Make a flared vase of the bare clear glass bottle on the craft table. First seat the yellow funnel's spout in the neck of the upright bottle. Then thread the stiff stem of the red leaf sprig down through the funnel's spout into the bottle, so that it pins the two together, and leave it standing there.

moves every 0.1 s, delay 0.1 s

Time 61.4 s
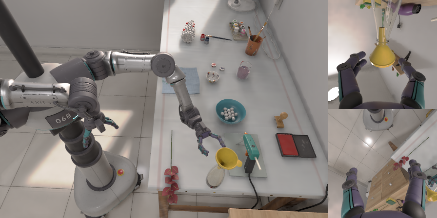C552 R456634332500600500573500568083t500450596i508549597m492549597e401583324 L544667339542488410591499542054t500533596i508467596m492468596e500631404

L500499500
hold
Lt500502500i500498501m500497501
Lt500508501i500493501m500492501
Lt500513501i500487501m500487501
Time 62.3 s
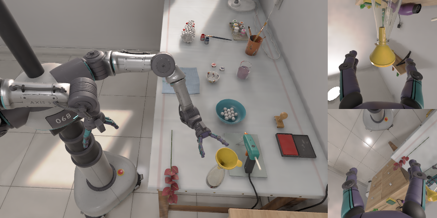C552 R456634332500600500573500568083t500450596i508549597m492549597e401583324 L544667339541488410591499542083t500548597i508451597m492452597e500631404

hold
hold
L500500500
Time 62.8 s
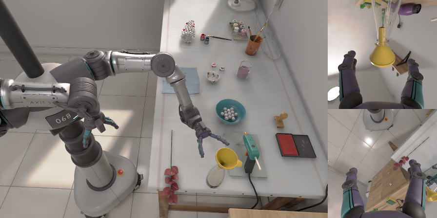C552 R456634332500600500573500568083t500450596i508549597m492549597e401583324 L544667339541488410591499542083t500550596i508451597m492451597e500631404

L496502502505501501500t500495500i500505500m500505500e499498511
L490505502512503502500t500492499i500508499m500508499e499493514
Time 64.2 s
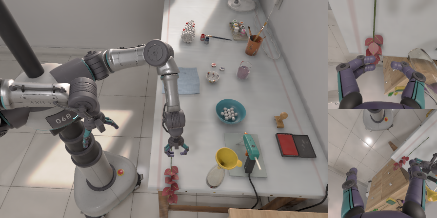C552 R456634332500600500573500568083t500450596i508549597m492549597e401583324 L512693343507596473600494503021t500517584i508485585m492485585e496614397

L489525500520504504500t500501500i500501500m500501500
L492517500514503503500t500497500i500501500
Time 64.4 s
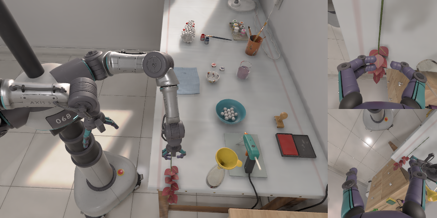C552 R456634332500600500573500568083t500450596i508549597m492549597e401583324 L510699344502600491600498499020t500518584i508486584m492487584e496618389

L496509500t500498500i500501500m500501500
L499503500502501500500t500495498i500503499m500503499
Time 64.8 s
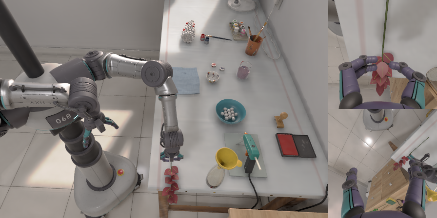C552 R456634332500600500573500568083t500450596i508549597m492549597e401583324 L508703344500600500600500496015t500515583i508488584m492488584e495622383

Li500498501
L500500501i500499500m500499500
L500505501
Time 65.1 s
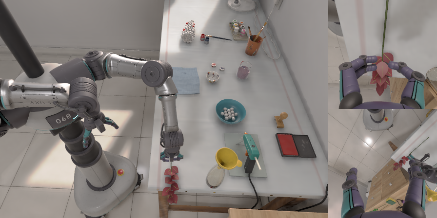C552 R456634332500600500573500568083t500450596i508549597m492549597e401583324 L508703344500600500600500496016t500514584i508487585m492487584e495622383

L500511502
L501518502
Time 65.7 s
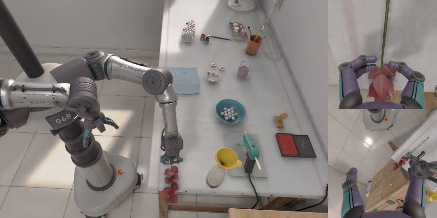C552 R456634332500600500573500568083t500450596i508549597m492549597e401583324 L508713345500600500600500496016t500514584i508487585m492487585e495629381

L500506500
hold
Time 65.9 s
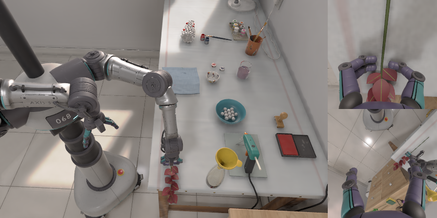C552 R456634332500600500573500568083t500450596i508549597m492549597e401583324 L509715345500600500600500496016t500514584i508487585m492487585e495631380

L500501500
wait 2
Lt500497500i500503500m500503500
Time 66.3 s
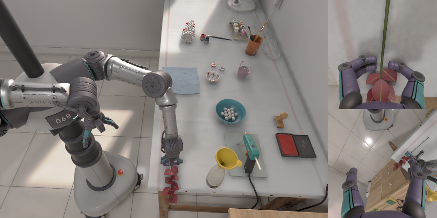C552 R456634332500600500573500568083t500450596i508549597m492549597e401583324 L509715345500600500600500496016t500514584i508487584m492487584e495632380

Lt500495500i500505500m500505500
hold
Lt500496500i500505500m500505500
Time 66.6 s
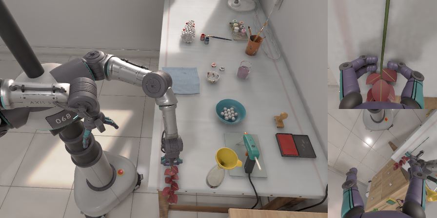C552 R456634332500600500573500568083t500450596i508549597m492549597e401583324 L509715345500600500600500496012t500512584i508489584m492489584e495632380

Li500504501m500504501
Lt500497501i500504501m500504501
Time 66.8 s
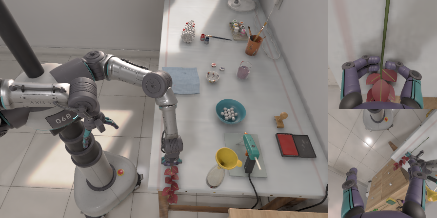C552 R456634332500600500573500568083t500450596i508549597m492549597e401583324 L509715345500600500600500496007t500509583i508492584m492492584e495632380

Lt500497501i500504501m500504501
Lt500496500i500505500m500505500
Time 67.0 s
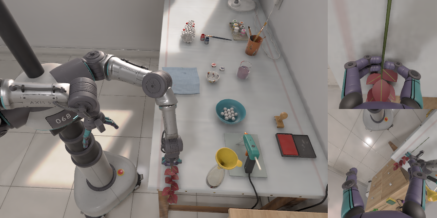C552 R456634332500600500573500568083t500450596i508549597m492549597e401583324 L509715345500600500600500496004t500508583i508493584m492493584e495632380

Lt500500499i500501500m500501500
Lt500498498i500502498m500502498
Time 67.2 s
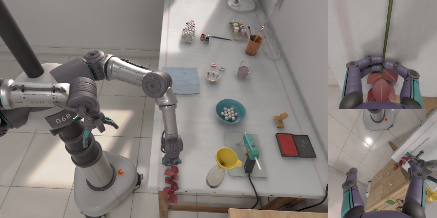C552 R455634332500600500573500568083t500450596i508549597m492549597e401583324 L509715345500600500600500496000t500507584i508495585m492495585e495632380

Lt500497497
Lt500496498i500503499m500503499
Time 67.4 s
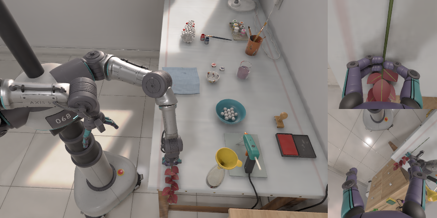C552 R456634332500600500573500568083t500450596i508549597m492549597e401583324 L509715345500600500600500496000t500507584i508496585m492495585e495632380

Li500503499m500503499
hold
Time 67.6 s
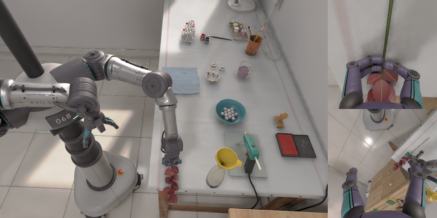C552 R456634332500600500573500568083t500450596i508549597m492549597e401583324 L509715345500600500600500496000t500507583i508496584m492495584e495632380

hold
L500499500
L500497500
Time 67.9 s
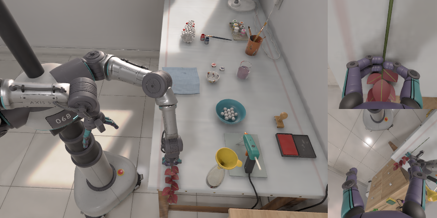C552 R456634332500600500573500568083t500450596i508549597m492549597e401583324 L509715345500600500600500496000t500507583i508496584m492495584e495632380

L499494500
L499491501t500496497i500504498m500504498
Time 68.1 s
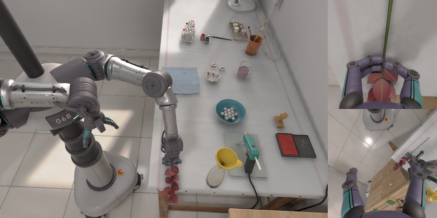C552 R456634332500600500573500568083t500450596i508549597m492549597e401583324 L509715345500600500600500496000t500507584i508496585m492496585e495631380

L500488500t500495497
L500488500t500494496i500505497m500505497
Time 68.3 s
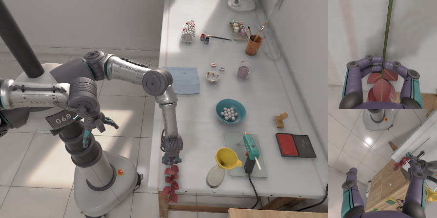C552 R456634332500600500573500568083t500450596i508549597m492549597e401583324 L508713345500600500600500496000t500507584i508496585m492496585e495630381

L500489500
L500492500t500493495i500506496m500506496
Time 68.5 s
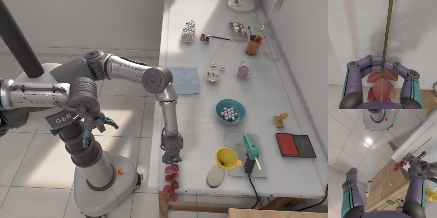C552 R456634332500600500573500568083t500450596i508549597m492549597e401583324 L508710345500600500600500496000t500507584i508496585m492496585e495628381

hold
Lt500492494i500507496m500507496
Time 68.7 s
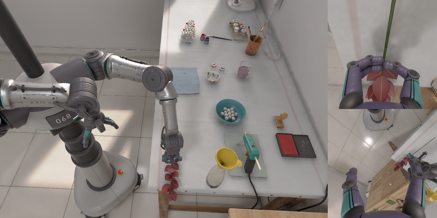C552 R456634332500600500573500568083t500450596i508549597m492549597e401583324 L509709345500600500600500496000t500507584i508496585m492496585e495626382

hold
Lt500491493m500508495
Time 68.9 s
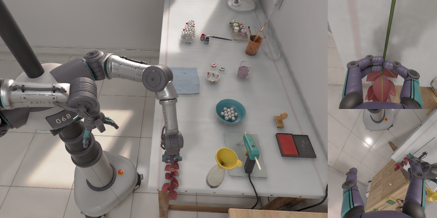C552 R456634332500600500573500568083t500450596i508549597m492549597e401583324 L509709345500600500600500496000t500507584i508496585m492496585e495626382

L500499500t500490493i500508495
L500495500498500499500
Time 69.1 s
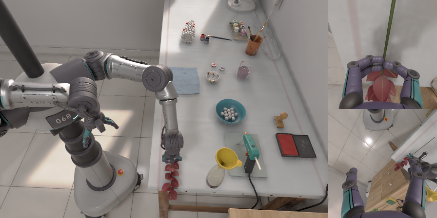C552 R456634332500600500573500568083t500450596i508549597m492549597e401583324 L509709345500600500600500496000t500507584i508496585m492496585e495626382

L501489500496499499500t500489492i500509494m500509494
L503481500492498499500
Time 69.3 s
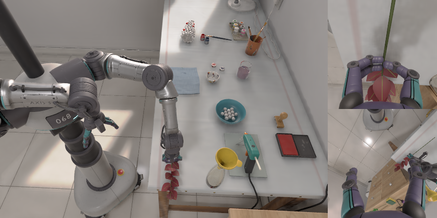C552 R456634332500600500573500568083t500450596i508549597m492549597e401583324 L509707345501600498600499496000t500506584i508496585m492496585e495626382

L505475499489498498500t500488490i500510493m500510493
L508467497486497497500
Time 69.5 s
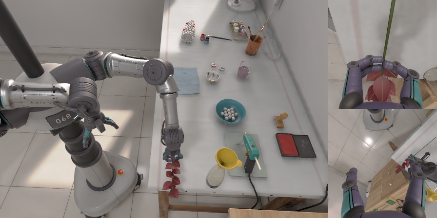C552 R456634332500600500573500568083t500450596i508549597m492549597e401583324 L510703345502600491600498498000t500506584i508496585m492496585e496623385

L510462495484496497500t500488489i500511492m500511492
L513460495483495497500
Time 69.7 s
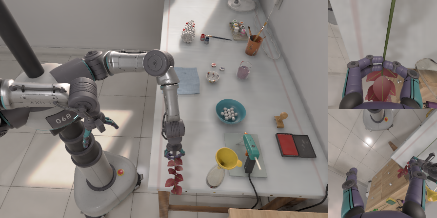C552 R456634332500600500573500568083t500450596i508549597m492549597e401583324 L511697344504599484600496500000t500506584i508496585m492496585e496618390

L515459494483495497500t500487488m500512491
L515459493482496497500
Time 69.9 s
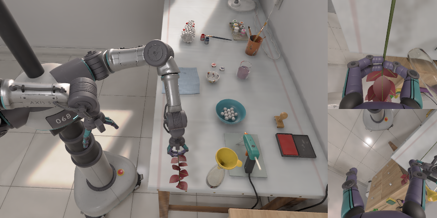C552 R456634332500600500573500568083t500450596i508549597m492549597e401583324 L515687342508595469600494506000t500506584i508496585m492496585e496614397

L515459493482496497500t500486487i500512491
L515459494483496497500t500485486i500513490m500513490
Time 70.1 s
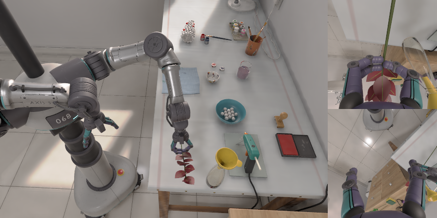C552 R456634332500600500573500568083t500450596i508549597m492549597e401583324 L518678340511589457599492509000t500506584i508496585m492496585e496612403

L515460494483496497500
L515460493482495497500
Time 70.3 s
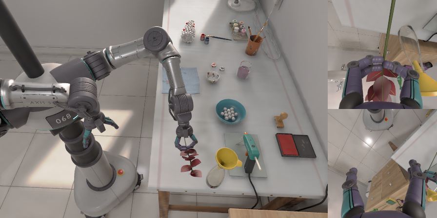C552 R456634332500600500573500568083t500450596i508549597m492549597e401583324 L520671339513585449599492512000t500506584i508496585m492496585e495611408

L515460493482495497500
L515459493483496496500
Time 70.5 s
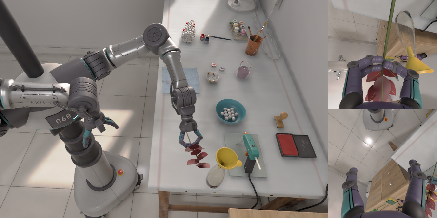C552 R456634332500600500573500568083t500450596i508549597m492549597e401583324 L525660337518575436598491518000t500506584i508496585m492496585e495611412

L515459493483496496500
L515460494482495497500
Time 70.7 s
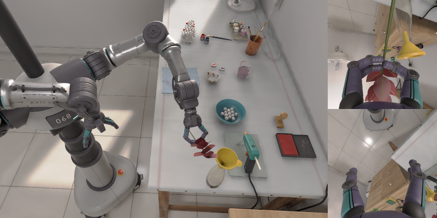C552 R456634332500600500573500568083t500450596i508549597m492549597e401583324 L528651336522566428597491522000t500506584i508496585m492496585e494611415

L515460493482495497500
L515460493482496497500
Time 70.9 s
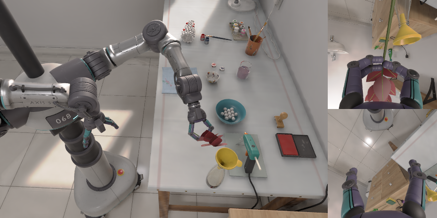C552 R456634332500600500573500568083t500450596i508549597m492549597e401583324 L531643334527555421596492527000t500506584i508496585m492496585e494612417

L515461493483496497500
L514462494483495497500
